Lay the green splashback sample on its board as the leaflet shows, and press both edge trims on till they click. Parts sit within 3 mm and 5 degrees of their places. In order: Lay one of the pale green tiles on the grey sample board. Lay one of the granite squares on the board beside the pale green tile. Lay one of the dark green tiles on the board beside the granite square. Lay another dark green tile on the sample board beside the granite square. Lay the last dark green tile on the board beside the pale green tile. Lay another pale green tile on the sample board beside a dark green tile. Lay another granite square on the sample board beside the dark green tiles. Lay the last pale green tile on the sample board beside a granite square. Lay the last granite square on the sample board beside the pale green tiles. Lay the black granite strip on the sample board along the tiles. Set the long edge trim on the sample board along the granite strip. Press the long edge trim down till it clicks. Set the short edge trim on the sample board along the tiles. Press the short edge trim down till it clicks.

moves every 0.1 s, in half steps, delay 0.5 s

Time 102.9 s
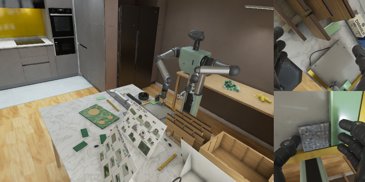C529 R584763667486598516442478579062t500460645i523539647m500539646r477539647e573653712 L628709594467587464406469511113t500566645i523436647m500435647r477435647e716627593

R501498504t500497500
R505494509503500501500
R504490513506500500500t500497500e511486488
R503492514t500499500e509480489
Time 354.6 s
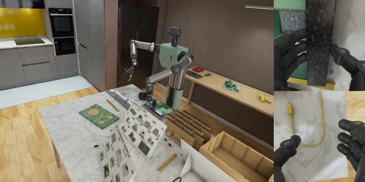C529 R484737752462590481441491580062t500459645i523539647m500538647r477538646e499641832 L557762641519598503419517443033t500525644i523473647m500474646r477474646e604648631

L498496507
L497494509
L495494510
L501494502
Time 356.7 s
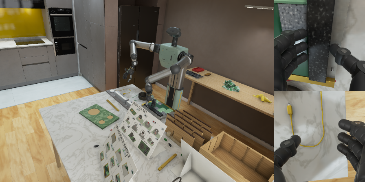C529 R484737752462590481441492580062t500459645i523539647m500538647r477538646e499641832 L556762643519598503420517443037t500526645i523471647m500472647r477473646e603648632

hold
hold
hold
L507496502
L510494505
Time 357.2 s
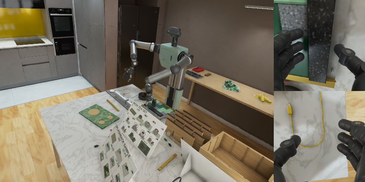C529 R484737752462590481441491580062t500459645i523539647m500538647r477538646e499641832 L556762643519598503420517443049t500534645i523466647m500467647r477467646e603648632

L510494505
L508496504
L505498503
hold
L499500498
L496496495
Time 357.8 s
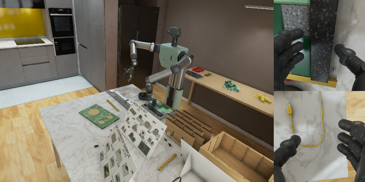C529 R484737752462590481441491580062t500459645i523539647m500538647r477538646e499641832 L557761643519598503420517443050t500535645i523466647m500467647r477466647e604648631

L496482495
L497468497
L499464498
L502468499
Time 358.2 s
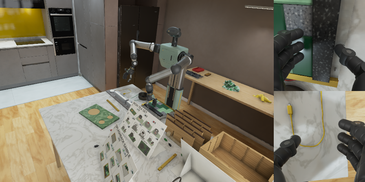C529 R484737752462590481441491580062t500459645i523539647m500538647r477538646e499641832 L558761644519598503420517443050t500535645i523466647m500467647r477466647e604647631

L504482501
hold
hold
L502492499496502508500
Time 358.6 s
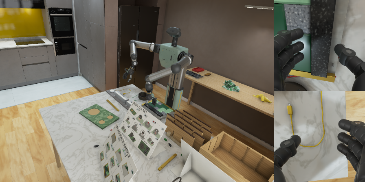C529 R484737752462590481441491580062t500459645i523539647m500538647r477538646e499641832 L556757643519598503420517443050t500535645i523466647m500467647r477466647e604646631

L504482501493502517500
L507472502489500525500
L507468502486500528500
L507466502485502530500
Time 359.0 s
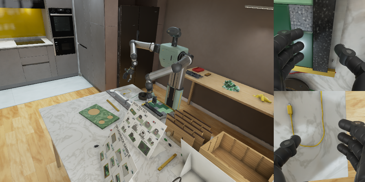C529 R484737752462590481441491580062t500459645i523539647m500538647r477538646e499641832 L556754643519598503420517443050t500535645i523466647m500467647r477466647e605643630

L505468503486502532500
L505468503486500532500
L505468503485500530500
L504470501486502528500e545488489
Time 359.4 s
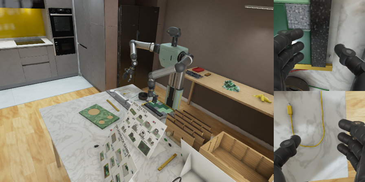C529 R484737752462590481441492580062t500459645i523539647m500538647r477538646e499641832 L556749643505600496418502443050t500535645i523466647m500467647r477466647e612640626

L505474503487502525500
L505480503491500518500
L503486501494500513500
hold
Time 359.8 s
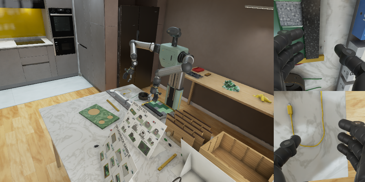C529 R484737752462590481441491580062t500459645i523539647m500538647r477538646e499641832 L557742643481597485420476445050t500535645i523466647m500467647r477466647e625637621

L503498501499500503500
hold
hold
hold
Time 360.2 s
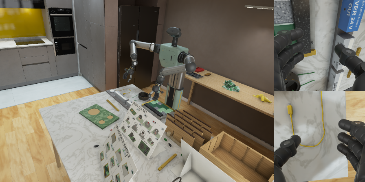C529 R484736752462590481441491580062t500459645i523539647m500538647r477538646e499641832 L557737643466591477425459448050t500535645i523466647m500467647r477466647e634635619

B505501500
B514501500
B525502500
B534503500
B541503500
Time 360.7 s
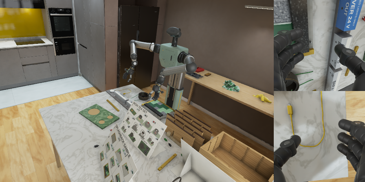C529 R484737752462590481441491580062t500459645i523539647m500538647r477538646e499641832 L557737643464590476426457449050t500535645i523466647m500467647r477466647e635636619

B546503501
B550504501
B551504500
B549504500
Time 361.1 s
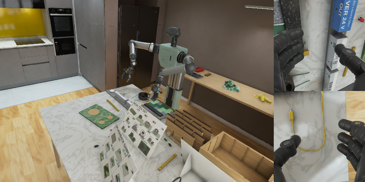C529 R479736747461590481441492580062t500459645i523539647m500538647r477538646e495641828 L552736638463590476426456449050t500535645i523466647m500467647r477466647e631636615

B545504500
B539503500
B532502500
B524502500
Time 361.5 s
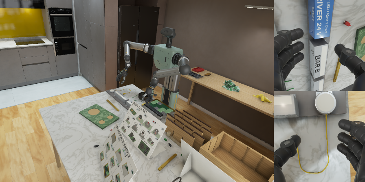C529 R463737732462590481441491580062t500459645i523539647m500538647r477538646e480641814 L536737624464590476426457448050t500535645i523466647m500467647r477466647e616636602

B514501500
hold
hold
hold
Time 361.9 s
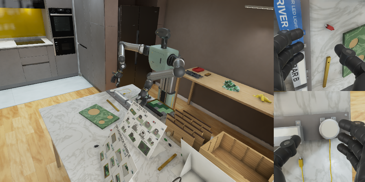C529 R450737721462591482441491580062t500459645i523539647m500538647r477538646e466641801 L523737612464590477426457448050t500535645i523466647m500467647r477466647e602636589

hold
hold
hold
hold
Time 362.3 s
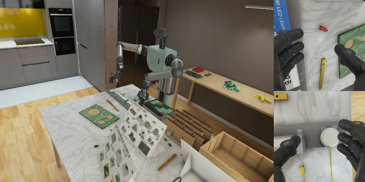C529 R445737716462590481441491580062t500459645i523539647m500538647r477538646e460641797 L518737608464590477426457448050t500535645i523466647m500467647r477466647e597636584

hold
hold
R503498497495508497500t500497500i500503500m500503500r500503500
R502498489492516494500t500496500i500504500m500505500r500505500
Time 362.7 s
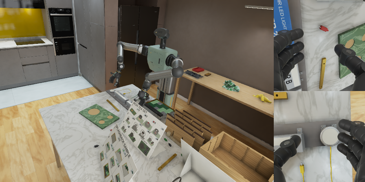C529 R445737717462590481441491580062t500459645i523539647m500538647r477538646e460641797 L518737608464590476426457448050t500535645i523466647m500467647r477466647e596636584

R503498484489524493500i500504500m500504500r500504500
R504498482487530492500
R504498482484532491500
R504498482484532491500
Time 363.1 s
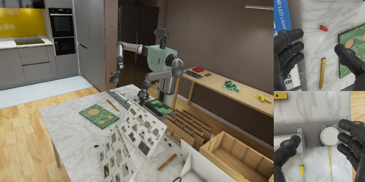C529 R445737716462590481442492581062t500459645i523539647m500539647r477538646e460641797 L518736608464590476426457449050t500535645i523466647m500467647r477466647e597636584

R504498482484530491500
R504498482484530491500
R504498482484532491500
R504500480484532491500
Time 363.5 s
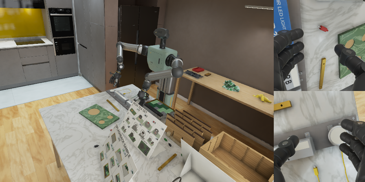C529 R446737713463591480458503591069t500456645i523543647m500543647r477542646e459641794 L518737608464590476426457448050t500535645i523466647m500467647r477466647e596636584

R506500479484532491500
R506500481484532491500e494498483
R505500484486530490500
R504500482485530488500
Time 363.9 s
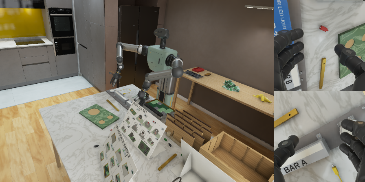C529 R446737709465591478482517597069t500456645i523543647m500543647r477543646e459642792 L518737608464590476426457449050t500535645i523466647m500467647r477466647e596636584

R504502482485532488500
R502502482485532488500
R504502482485530488500
R504504482485530488500
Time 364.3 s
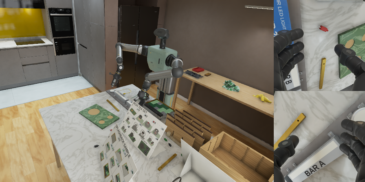C529 R447737704466591475507529596069t500456645i523543647m500543647r477543646e458643789 L518737608464590476426457448050t500535645i523466647m500467647r477466647e597636584

R504504482485530488500
R504504482485532486500
R504504482485532486500
R504504482485530488500
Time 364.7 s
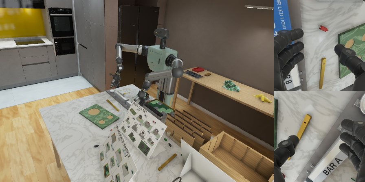C529 R447738700468591473532537587069t500456645i523543647m500543647r477543646e457644787 L518737608464590476426457448050t500535645i523466647m500467647r477466647e597636584

R505504484488528489500
R504504486488524489500
R503502491491518492500
R503500495494512496500
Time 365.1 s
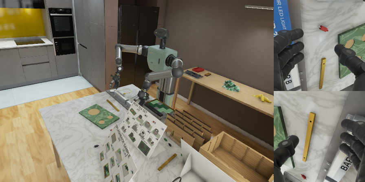C529 R448739695471591470556542572069t500456645i523543647m500543647r477543646e456646786 L518737608464590476426457448050t500535645i523466647m500467647r477466647e597636584

R503498497497506497500
R502498499
hold
hold
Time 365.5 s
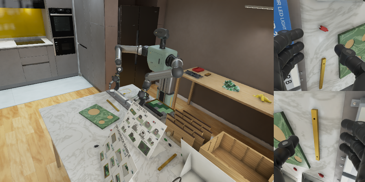C529 R448740692472590467572542555069t500456645i523543647m500543647r477543646e456648784 L518737608464590476426457448050t500535645i523466647m500467647r477466647e597636584

R504510482505500496500t500502500i500498500m500498500r500498500
R506522462510500492500t500505500i500495500m500495500r500495500e486498427
R505532447515500489500t500509500i500492500m500492500r500491500
R505534441517500488500t500511500i500490500m500490500r500489500
R508536442517500488500t500512500i500489500m500489500r500489500
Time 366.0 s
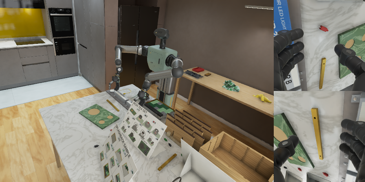C529 R448740691473590467575542551069t500456645i523543647m500543647r477543646e456649784 L518737608464590476426457448050t500535645i523466647m500467647r477466647e597636584

R508534442515500489500t500503500i500498500m500498500r500499500
R507534445514500487500t500509498i500495499m500495499r500495499
R506536443516500486500t500502500i500497500m500497500r500497500
R506536443517500488500t500503500i500498500m500498500r500499500
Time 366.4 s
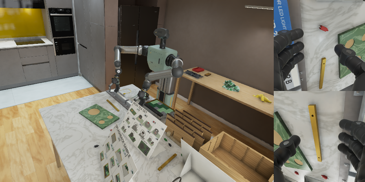C529 R449745684478594473577534554061t500460645i523539647m500538647r477538646e454649771 L518736608464590476426457448050t500535645i523466647m500467647r477466647e596636584

R506536443515500489500t500509498i500495499m500495499r500496499
R505536447513502489500t500500501i500499500m500499500r500500501
R506536456514502491500t500506499i500496500m500496500r500496500
R503532472509500495500t500497501i500500501m500500501r500500501
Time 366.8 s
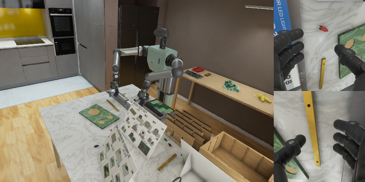C529 R450753671488598484580519557044t500469645i523531647m500531647r477531646e455653750 L518737608464590476426457448050t500535645i523466647m500467647r477466647e597636584

R502530487
R499526498500500500500i500501500m500501500
R501522504
R501512504
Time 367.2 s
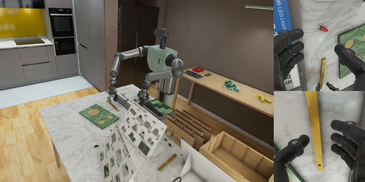C529 R451762658498600496581504558034t500475644i523526646m500526646r477527646e463658727 L518737608464590476426457448050t500535645i523466647m500467647r477466647e597636584

hold
hold
R501498504t500501500i500498500m500498500r500497500
Rt500505500i500495500m500495500r500494500
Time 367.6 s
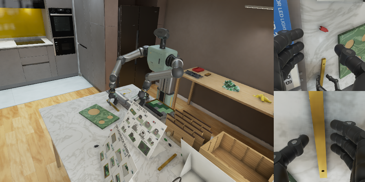C529 R452769654501600501581499558036t500473645i523526647m500526647r477527647e470663717 L518737608464590477426457448050t500535645i523466647m500467647r477466647e597636584

R499496503m500495500
Rt500505500i500495500m500495500r500494500
R501498504t500505500i500495500m500495500r500494500
Rt500505500i500495500m500495500r500494500
Rt500504500i500495500m500495500r500494500
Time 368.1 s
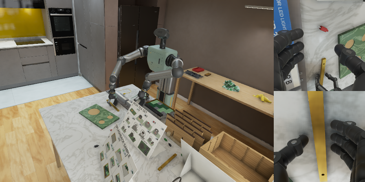C529 R452770654501600501581499558036t500472645i523526647m500526647r477526647e470664716 L518737608464590477426457448050t500535645i523466647m500467647r477466647e597636584

Rt500504500i500495500m500495500r500499499
Rt500504500i500495500m500495500r500500499
Rt500500501i500499500m500499500r500498500
Rt500507497i500496498m500496498r500494499
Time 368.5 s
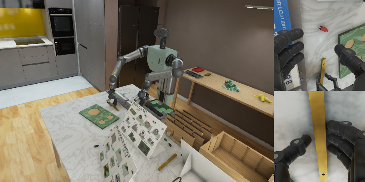C529 R452770654501600501581499558024t500478645i523520647m500520647r477519647e470664716 L518737608464590477426457448050t500535645i523466647m500467647r477466647e597636584

Rt500515493i500492496m500492496r500490497
Rt500521490i500489496m500489496r500488496
Rm500489496
R501496504r500488496
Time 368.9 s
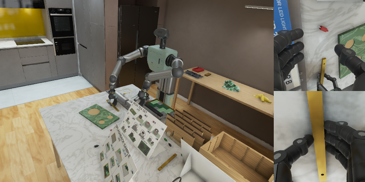C529 R452770654501600501581499558016t500482645i523516647m500516647r477517647e470664716 L518737608464590477426457448050t500535645i523466647m500467647r477466647e597636584

hold
R501496504i500489496
hold
hold
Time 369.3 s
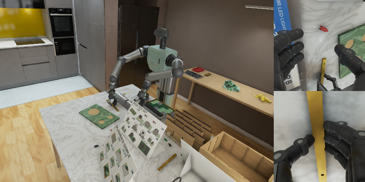C529 R452770654501600501581499558014t500483644i523515646m500515646r477515647e470664716 L518737608464590477426457448050t500535645i523466647m500467647r477466647e597636584

R502474506
R501450508
R499434509
R500426513
R499422515498500501500e479448520
R499424522497500503500e477438527
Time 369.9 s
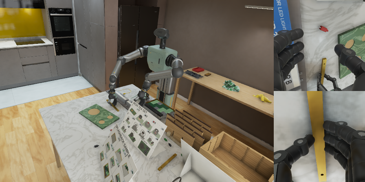C529 R452770654501600501581499558014t500483644i523514646m500514646r477514647e470664717 L518737608464590477426457448050t500535645i523466647m500467647r477466647e597636584

R499428540492500509500e466442556
R497436560488500515500
R494448576484500520500
R493456585481500525500
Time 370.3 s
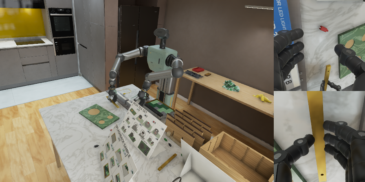C529 R451757655500600501581499558014t500483644i523514646m500514646r477514647e465656721 L518737608464590477426457448050t500535645i523466647m500467647r477466647e597636584

R495464590481500525500
R494466595482500523500
R493472597487500519500
R492476596491500518500
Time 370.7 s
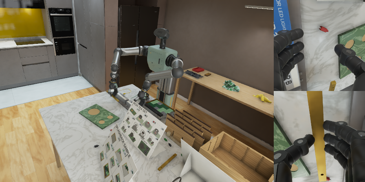C529 R451742663493600495581508558014t500483644i523514646m500514646r477514647e458644735 L518737608464590477426457448050t500535645i523466647m500467647r477466647e597636584

R492482596498500513500e513496595
R490486596503502509500e519494587
R491488585504502505500e519498574
R493492574504502505500e519502563
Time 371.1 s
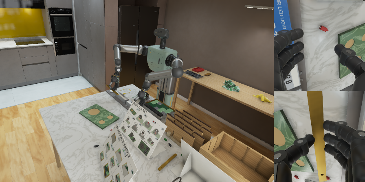C529 R448734682474595481577532555014t500483644i523514646m500514646r477514647e454640763 L518737608464590477426457448050t500535645i523466647m500467647r477466647e597636584

R495492554504500505500
R498494537
R500496519
L502500499
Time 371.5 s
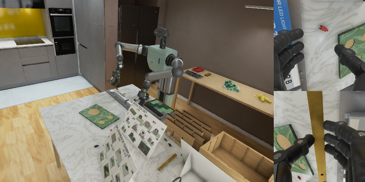C529 R446730703464591479574541553014t500483644i523514646m500514646r477514647e457639786 L518737608464590476426457448050t500535645i523466647m500467647r477466647e597636584

hold
hold
Rr500488495
hold
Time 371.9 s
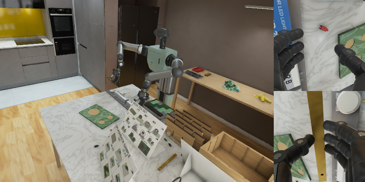C529 R444729716462590481573542554014t500483644i523514646m500514646r477514647e461640798 L518736608464590476426457449050t500535645i523466647m500467647r477466647e597636584

hold
hold
hold
B498503500
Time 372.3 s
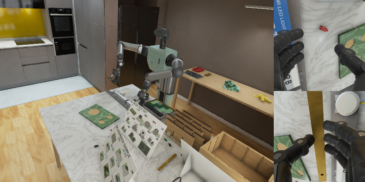C529 R444729717462590481573542554014t500483644i523514646m500514646r477514647e461640799 L518737608464590476426457448050t500535645i523466647m500467647r477466647e596636584

R504498499 B493510500
R506496498 B486520500
B479531499
B473540499
B469546499
B466550499
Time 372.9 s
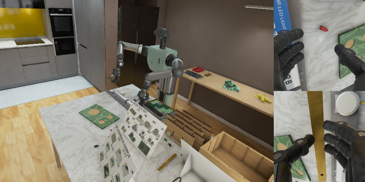C529 R444729716462591481573542554014t500483644i523514646m500514646r477514647e462640799 L518737608464590476426457448050t500535645i523466647m500467647r477466647e597636584

B465552499
R497500503500502500500 B465551499
B468547499
B472542500
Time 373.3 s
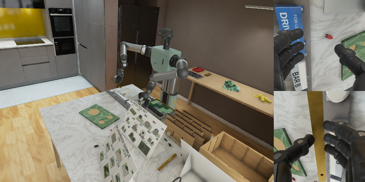C529 R458729712462591481573542554014t500483644i523514646m500514646r477514647e476640794 L532737604464590476426457449050t500535645i523466647m500467647r477466647e612636579

B476535500
B482525499
B490514499
hold
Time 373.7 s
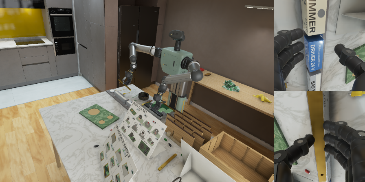C529 R485729704461590482573542554014t500483644i523514646m500514646r477514647e502640786 L558737595463590477426457449050t500535645i523466647m500467647r477466647e636636571

hold
hold
hold
hold
